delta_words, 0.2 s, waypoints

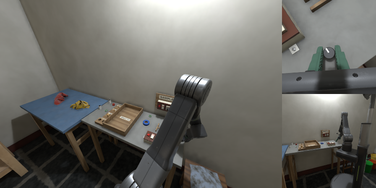R 279 666 527, -32 82 48, 83 0 55, 24. Base. Camera 720, 0 47 88, 100 0 0

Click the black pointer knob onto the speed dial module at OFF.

R left 10 up 26 near 1 tipaway 1 cw 8 tipleft 1 close 12 B500500500
